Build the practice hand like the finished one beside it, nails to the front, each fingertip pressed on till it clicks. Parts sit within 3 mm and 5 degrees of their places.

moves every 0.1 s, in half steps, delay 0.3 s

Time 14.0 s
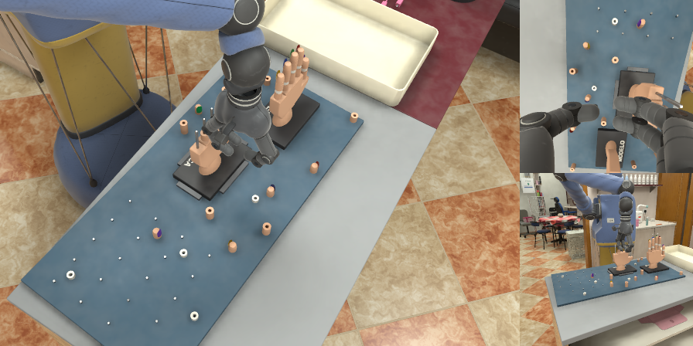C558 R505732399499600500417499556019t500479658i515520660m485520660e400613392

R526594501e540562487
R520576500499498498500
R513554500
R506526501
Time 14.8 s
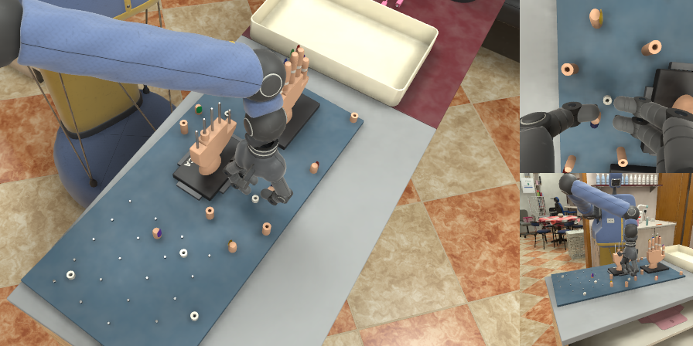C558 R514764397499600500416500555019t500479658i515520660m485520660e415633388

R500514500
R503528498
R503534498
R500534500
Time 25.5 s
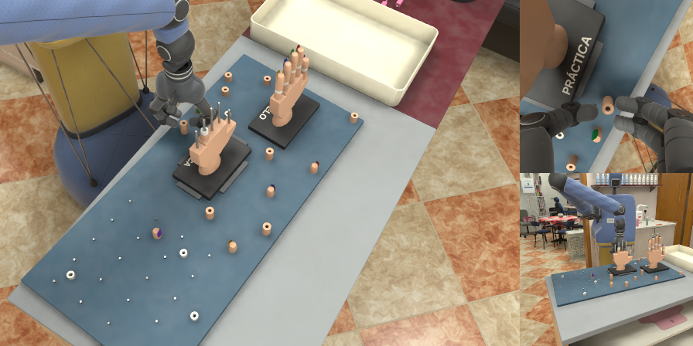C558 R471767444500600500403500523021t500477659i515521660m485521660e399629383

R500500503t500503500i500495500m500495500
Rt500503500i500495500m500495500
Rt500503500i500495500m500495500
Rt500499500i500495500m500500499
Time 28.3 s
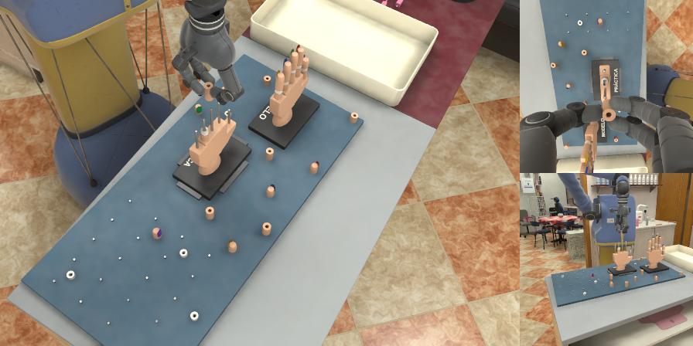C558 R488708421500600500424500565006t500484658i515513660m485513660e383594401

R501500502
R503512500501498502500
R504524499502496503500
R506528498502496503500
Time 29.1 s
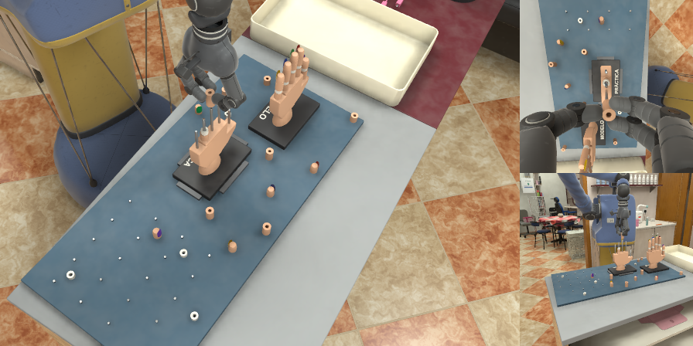C558 R489712420498600501422498563006t500484658i515513660m485513660e386597399

R500528503
R501534504e511518492
R501536504e511518492
R500536503e512524486
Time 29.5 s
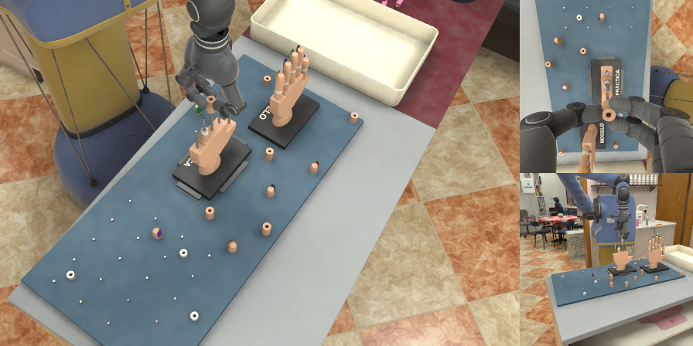C558 R489717420498600501422498563006t500484658i515512659m485513660e387600397

R498536501e511524484
R500532503
R501524504500500500500t500501499i500499499m500498499
R500514503t500501500i500499500m500499500
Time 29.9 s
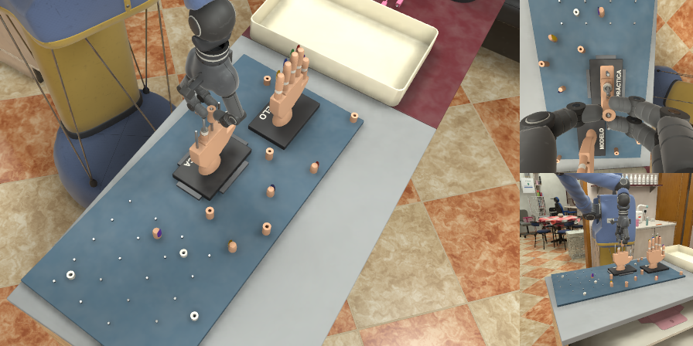C558 R489726420498600501422498563006t500484658i515512659m485513660e390604395

R500506503t500499500i500501500m500501500
Rt500498500i500502500m500502500
Rt500497500i500504500m500504500
Rt500496500i500505500m500505500
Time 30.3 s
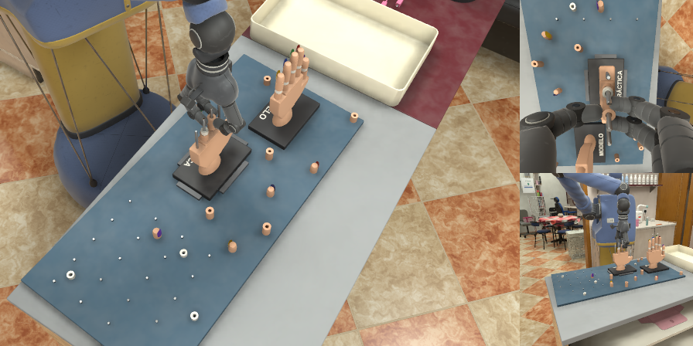C558 R489732420498600501422497563006t500484658i515512659m485513660e391607394

Rt500495500i500508501m500507500
Rt500497500i500508501m500505500
Rt500501500i500503501m500501500
R502486503t500501500
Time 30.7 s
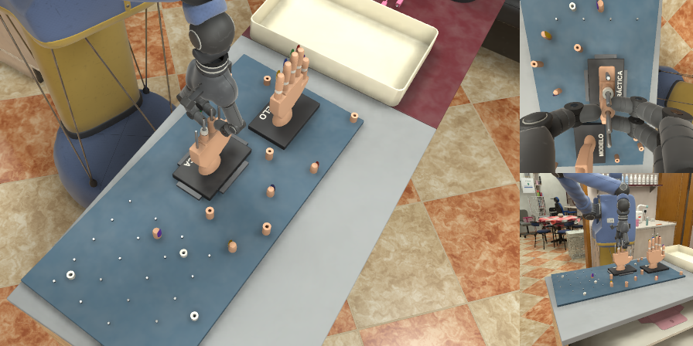C558 R489732420498600501422498563013t500481658i515515659m485516660e391607393

R502470503m500499500
R500456503
R498446504
R498444497e485474517
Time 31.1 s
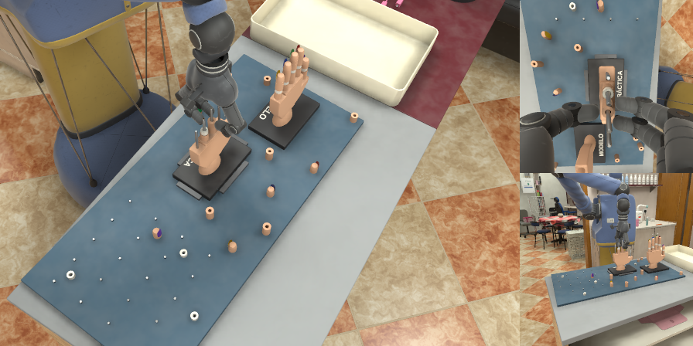C558 R489731420498600501422498563019t500479658i515521660m485520660e391607394

R499446488500498500500e485474517
R497462467
R494486439
R493510418
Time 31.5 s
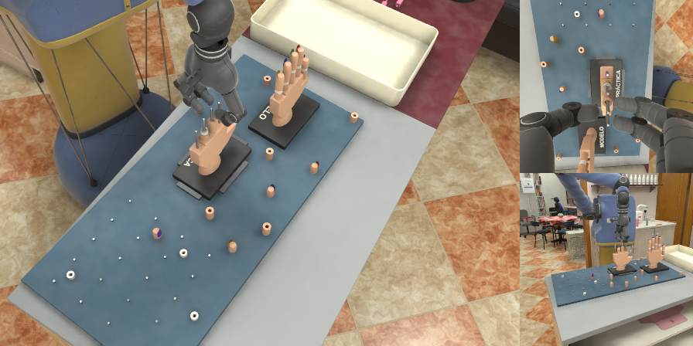C558 R489721419498600501422498563019t500479658i515520660m485520660e388601397

R492528410
R493540412e496528478
R495546414497500500500
R494548416
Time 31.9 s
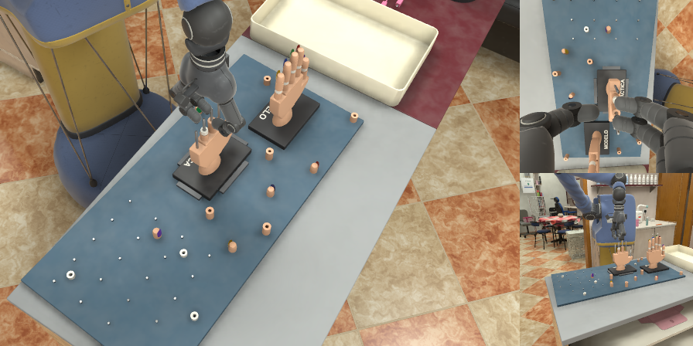C558 R488717407498600502421498562019t500479658i515520660m485520660e384601396

R495550418
R496552415496502498500
R496552415
R494550416497502500500e501564464
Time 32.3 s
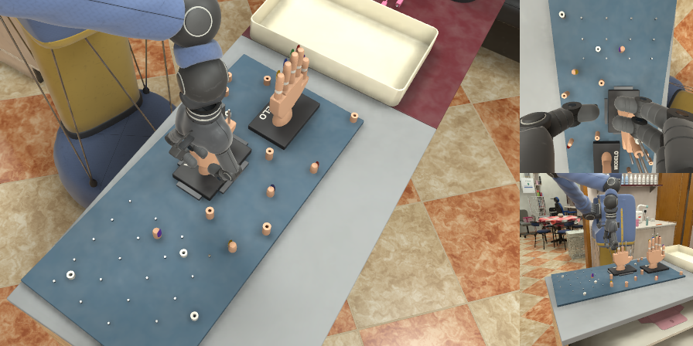C558 R487729385498600502421497562019t500479658i515520660m485520660e383610389

R494552416497504500500e502568463
R494554416e507556472
R495550418e513546480
R497550420496502498500e511562474
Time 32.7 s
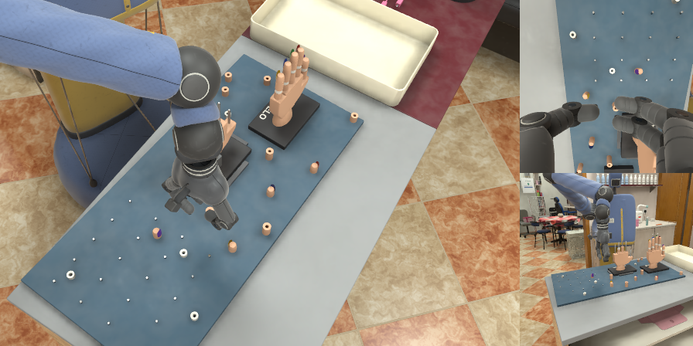C558 R486739368499600501422498563019t500479658i515520660m485520660e384618385

R495552418e508572471
R494552419499504498500
R495548424
R497536440
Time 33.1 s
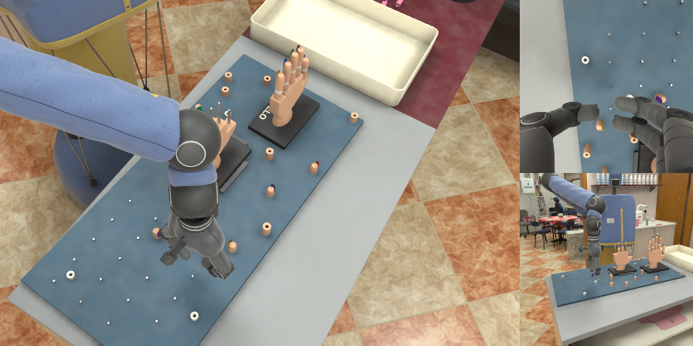C558 R485751349499600501423499564019t500479658i515520660m485520660e386630379

R500524460
R500510480e508530491
R499502496497502500500
R498498501
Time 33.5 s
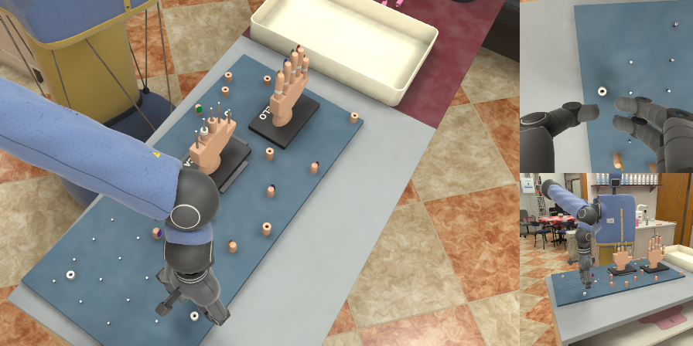C558 R484763331500600501425499566019t500479658i515520660m485520660e390641376

hold
hold
hold
R501508502
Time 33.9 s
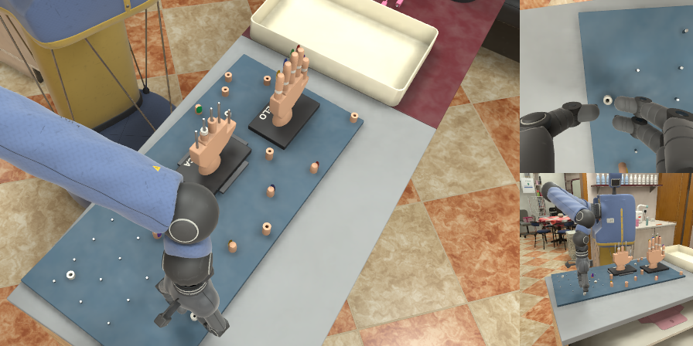C558 R484764329500600501425499566019t500479658i515520660m485520660e390643375

R503522500
R503532500
R501532502499498498500
R500526503
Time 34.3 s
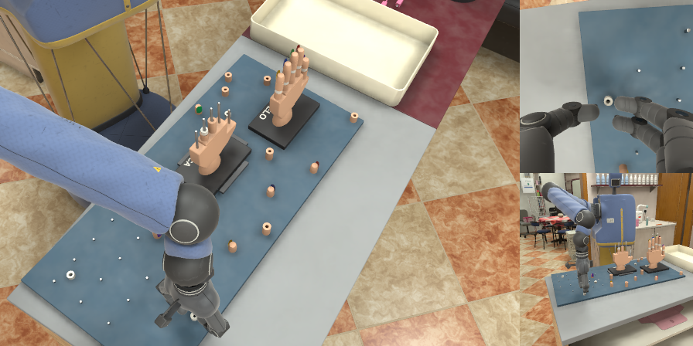C558 R484766328500600500425500566019t500479658i515520660m485520660e390644375

R498518501t500504500i500496500m500496500
R500508503i500495500m500495500
R501502504t500504500i500495500m500495500
Rt500503500i500495500m500495500
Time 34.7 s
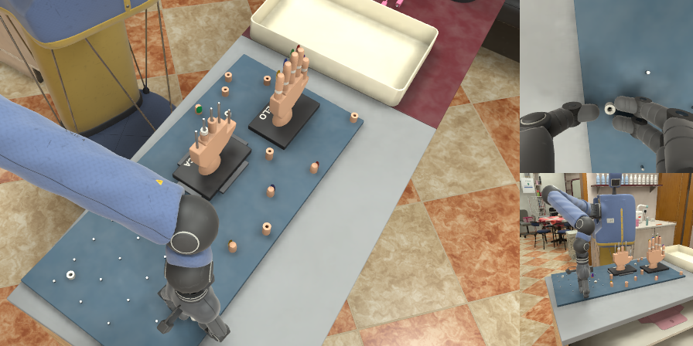C558 R484774328500600500424500565017t500480658i515520660m485519660e391649373

R501498502t500503500i500495500m500495500
Rt500503500i500495500m500495500
Rt500504500i500495500m500495500
R500498503t500499500i500499500m500499500
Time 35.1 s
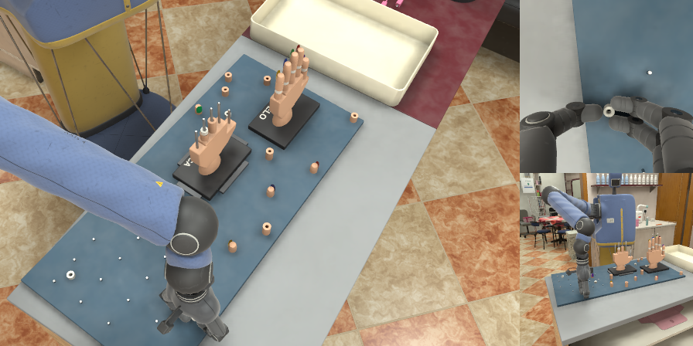C558 R484774328500600500424500565008t500484658i515514660m485514660e390649373

Rt500501499i500499499m500499499
R500496503t500501498
R499480506t500503498i500498499m500498499
R500460513t500502499
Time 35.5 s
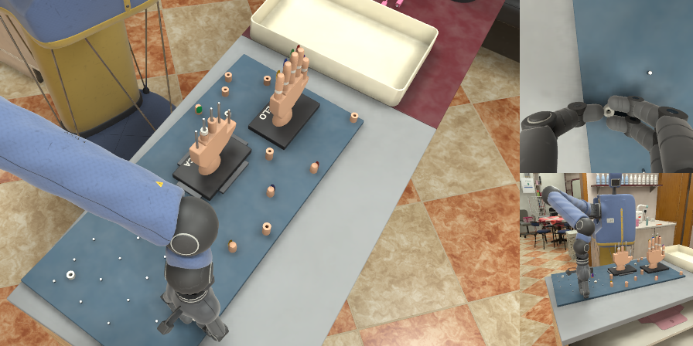C558 R484774328500600500424500566004t500485659i515511660m485511660e391649373

R502438536
R503426560500498500500
R505426579500496500500
R505432586501496502500e488456514
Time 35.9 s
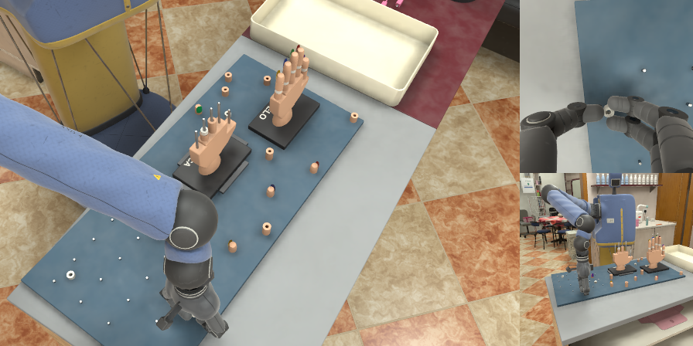C558 R484769330500600500425500566003t500485658i515511660m485511660e389647374

R506436591501496502500e492456516
R505438592501496502500
R503440593501496502500
R506440594501496502500
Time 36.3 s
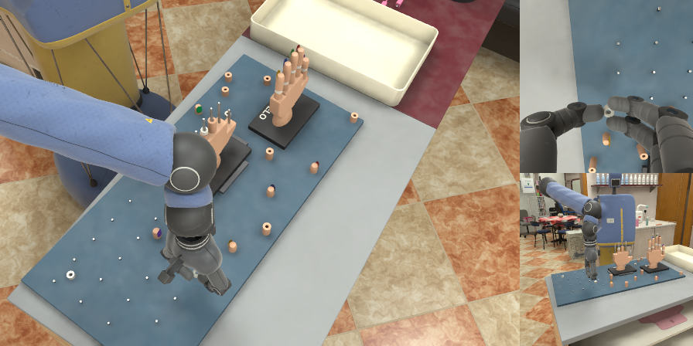C558 R485752349501600499423501563003t500485658i515511660m485511660e383634377

R507438595501496502500
R507440595503496500500
R507440595503496500500e500458520
R504440595503496500500e508434537
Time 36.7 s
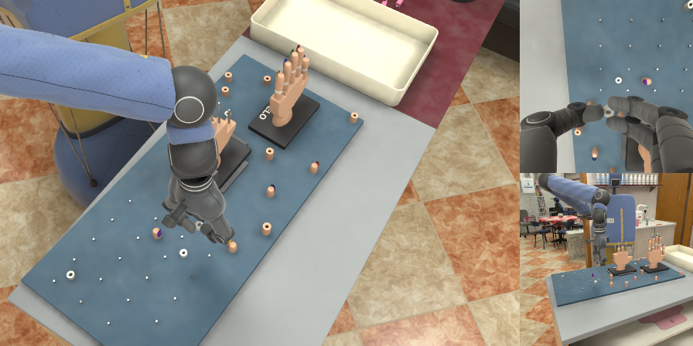C558 R485739369500600499421501561003t500485658i515511660m485511660e380625380

R506440596501496502500e509436538
R507442598501496502500e509456528
R507446598e509468521
R504450598503498500500e509472521
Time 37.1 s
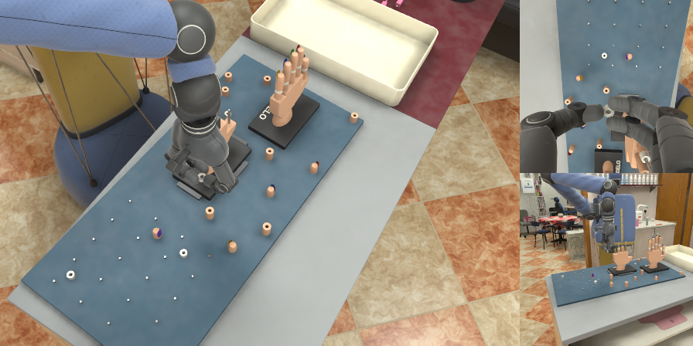C558 R486727389501600499419501559003t500485658i515511660m485511660e380612387

R505458599
R507466595e516466528
R506476574e514456535
R503484550e508470524
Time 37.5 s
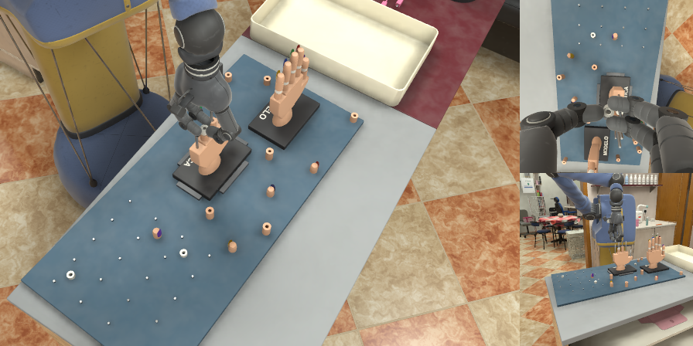C558 R487717407501600499418501557003t500485658i515511660m485511660e381606391

R502492526
hold
hold
hold
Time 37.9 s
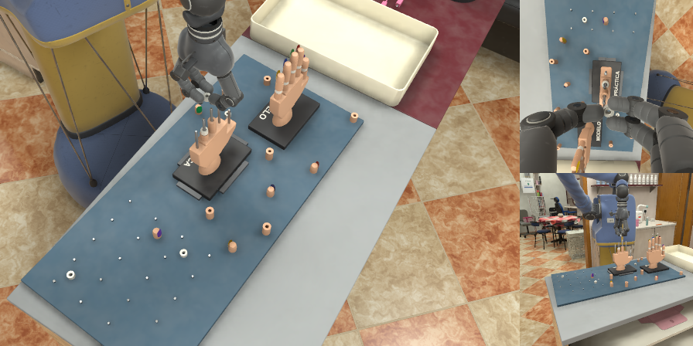C558 R487713421500600499418501557003t500485658i515511660m485511660e384598398

hold
hold
R501496504
R502496506
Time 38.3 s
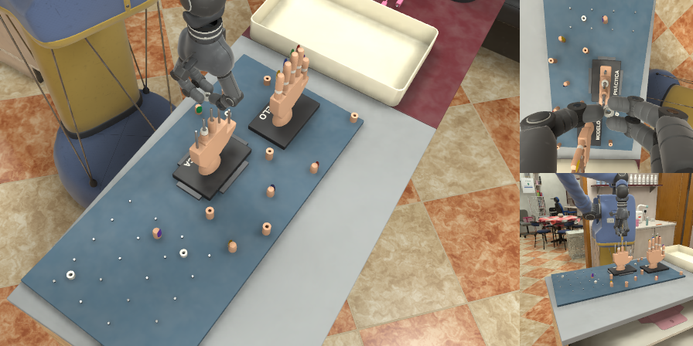C558 R487713421500600500418500557003t500485658i515511660m485511660e384598398

hold
hold
R500498503
hold
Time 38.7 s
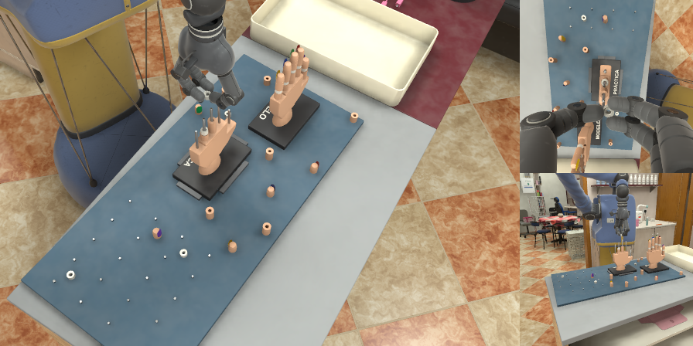C558 R488713422500600500418500557003t500485658i515511660m485511660e384598398

R503506500500498500500
R509520496500494500500
R511528494
R508528497500498500500
R503524500
R500520503
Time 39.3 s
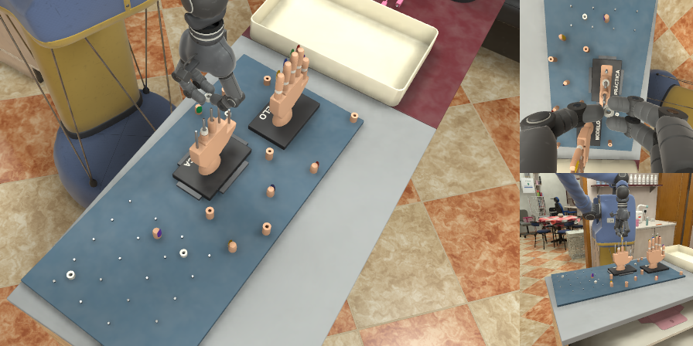C558 R489716421500600500417500555003t500485658i515511660m485511660e386600397

R500522503
R501530504
R501534504e511516492
R500532503
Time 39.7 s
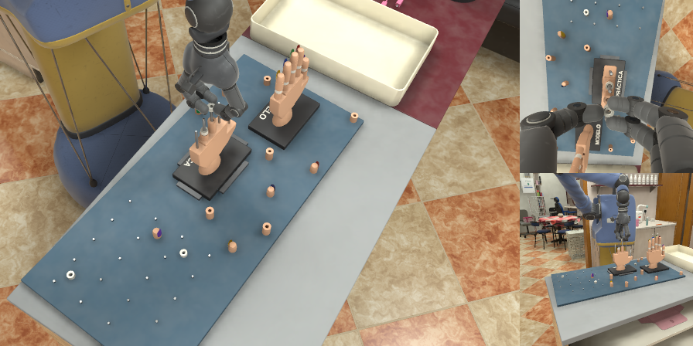C558 R489721420500600500416500555003t500485658i515511660m485511660e388603395

R500522503i500499500m500499500
R500510503t500498500i500503500m500503500
R500502503t500495500i500508500m500508500
Rt500494500i500509500m500509500
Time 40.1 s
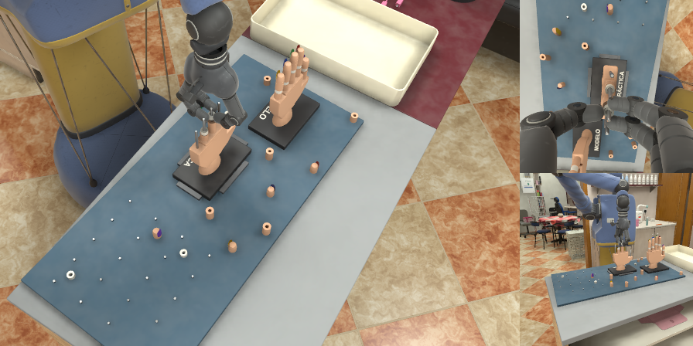C558 R489728420500600500416500555003t500485658i515511660m485511660e389605394

hold
hold
Ri500501500m500501500
hold
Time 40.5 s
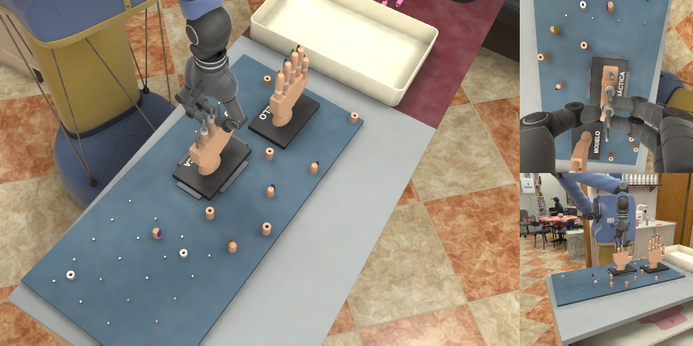C558 R489730420500600500416500555016t500480658i515518660m485518660e390607393

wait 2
R501498502
hold
R500498503
hold
R500496503t500499500i500501500m500501500
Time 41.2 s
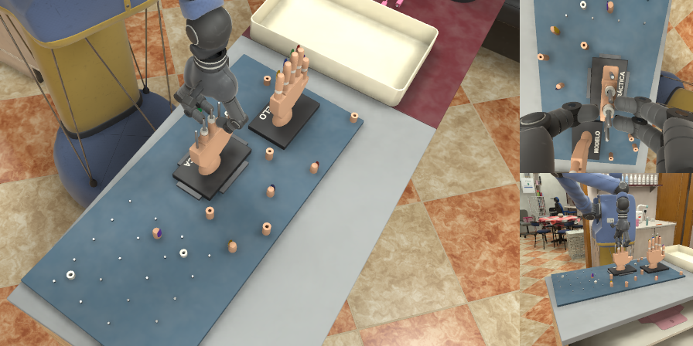C558 R489730420500600500416500555019t500479658i515520660m485520660e390607393

R500482503
R501464504498500501500
R501450504
R502446506
R506454521500498500500
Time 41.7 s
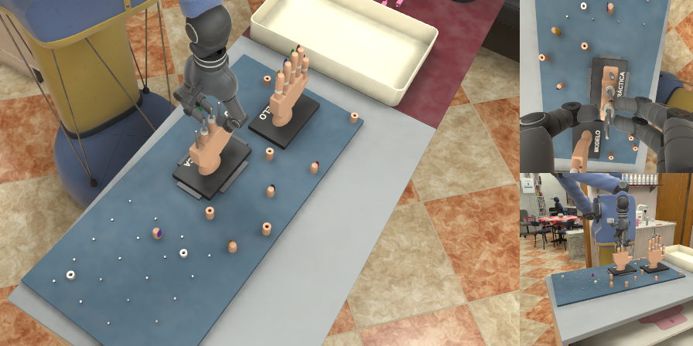C558 R489726420500600500416500555020t500478658i515521660m485521660e389605394

R512470539500494500500e512482519
R517498562500492500500e533492517
R522524581500494500500e548506511
R519548584500496500500
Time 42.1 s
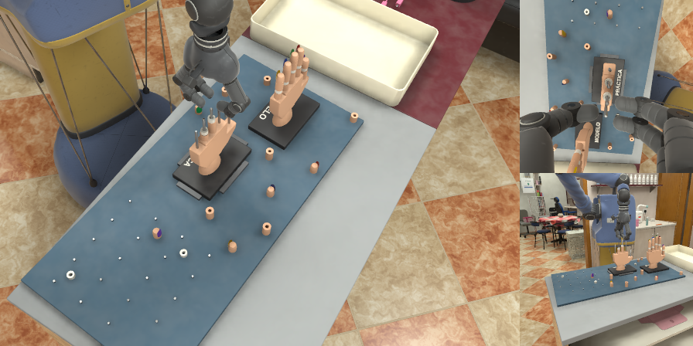C558 R490718422500600500416500554021t500478658i515521660m485521660e387601396

R511560580
R505570576
R504572575502502499500
R503572573502504499500e560540500
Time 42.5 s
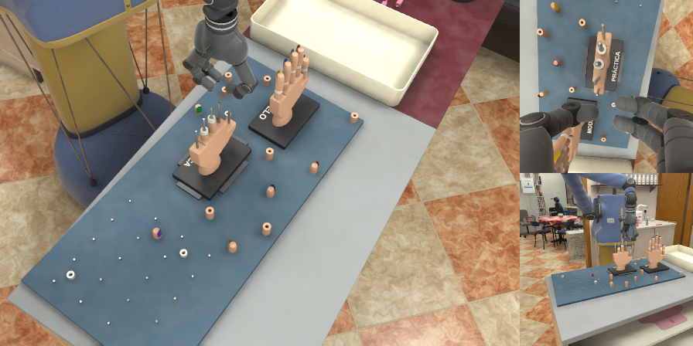C558 R494725439500600499414500550021t500478658i515521660m485521660e397601400

R503572573
R503572573500502500500
R502574572500504500500
R504570568502504499500
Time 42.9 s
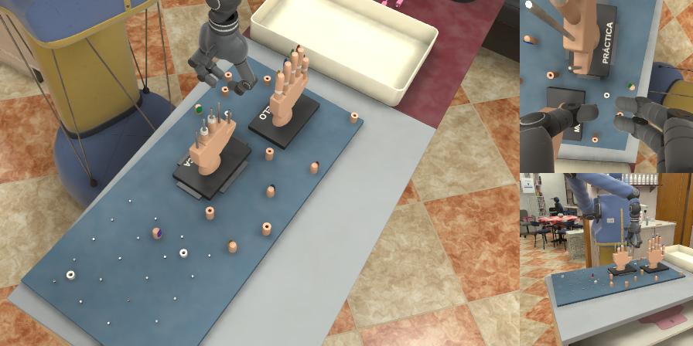C558 R494741454500600499414500552021t500478658i515521660m485521660e410609400

R502564562e558544511
R501548547500502500500
R501528532500502500500
R501512517
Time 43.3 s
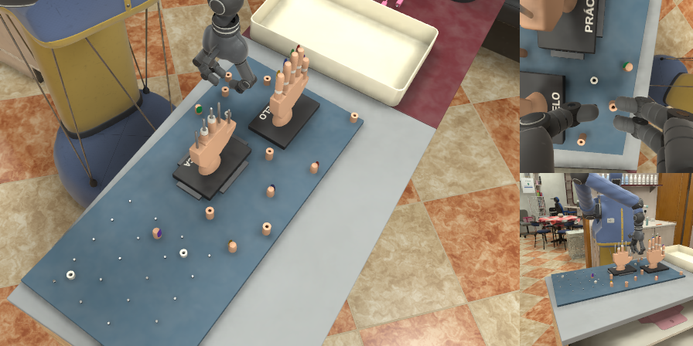C558 R495759470500600499416500554021t500478658i515521660m485521660e429620403

hold
hold
hold
R501512502
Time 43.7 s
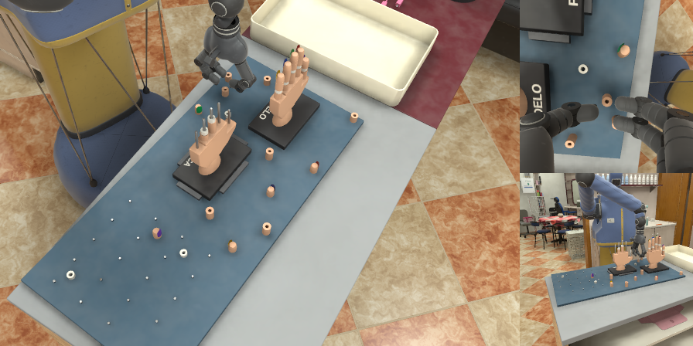C558 R495763475500600499416500555021t500478658i515521660m485521660e433623405

R502524499502500499500
R500532497
R500534497
R501530502
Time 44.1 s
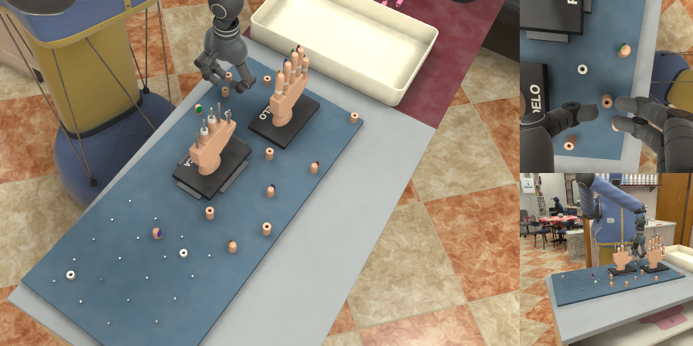C558 R495765474500600500416500554021t500478658i515521660m485521660e434624404

R501520504t500504501i500496500m500496500
R501510504t500505501i500495500m500495500
R500504503t500505500i500495500m500495500
Rt500504500i500495500m500495500
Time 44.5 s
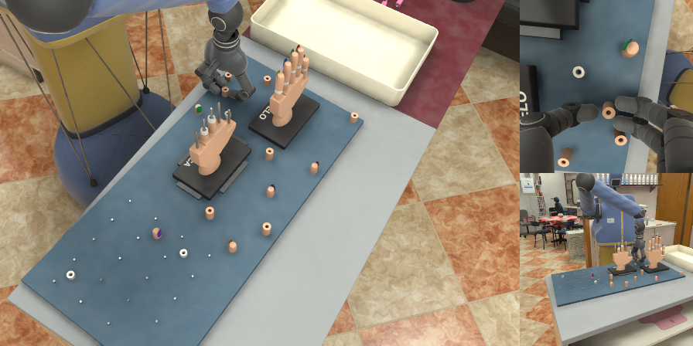C558 R495772474500600500416500555020t500478658i515521660m485521660e436630402

Rt500503500i500495500m500495500
Rt500503500i500495500m500495500
R500498503t500499499i500499499m500499499
Rt500501498i500499499m500499499
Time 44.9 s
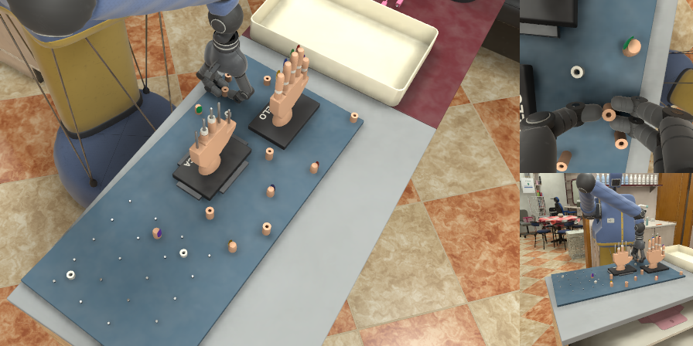C558 R495773474500600500416500555009t500484659i515515660m485515660e436631402

Rt500502497i500498498
R500496503t500504498m500498499
R501482502t500503499e491484502
R500462497
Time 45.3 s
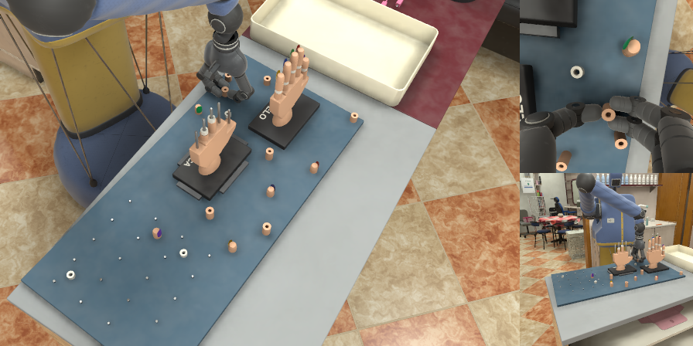C558 R495773474500600500416500555007t500484658i515514660m485513660e436631402

R498440484i500497499
R494424469
R493416455
R492418446e430450488
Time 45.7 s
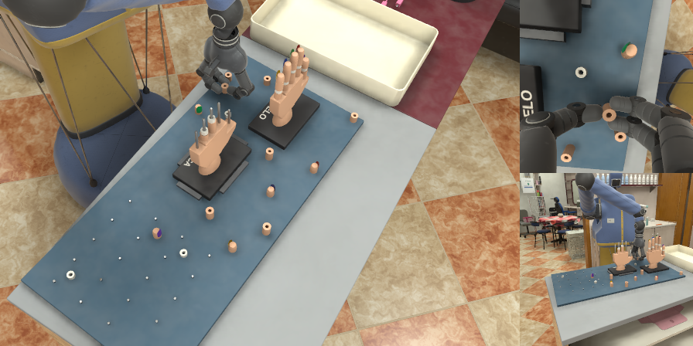C558 R495768473500600500416500555006t500485658i515514660m485513660e434628403

R494418442e428448492
R492420440498498501500
R492422440
R491422439
